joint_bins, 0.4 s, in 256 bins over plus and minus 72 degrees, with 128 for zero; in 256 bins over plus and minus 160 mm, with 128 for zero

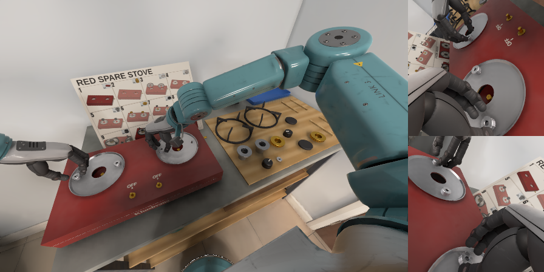R joints 118 31 -111 114 66 -40 54, 503 -13 925, 2 10 -99, 71 70 9, 23, tips 15 28 125, 24 66 125, 6 65 125. L joints 122 60 -114 104 117 -53 -40, 502 237 926, 1 7 -100, -30 95 6, 22, tips 15 -28 124, 24 -65 125, 7 -66 125. Torso joints 223. Base. Head -23 46. Camera 178 -32 1277, 64 -27 -72, -39 -92 0

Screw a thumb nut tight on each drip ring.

116 131 141 110 190 130 25 61 128 128 128 128 128 128 128 128 128 141 132 116 150 79 138 210 60 128 128 128 128 128 128 128 128 128 126 128 128 128 128 128
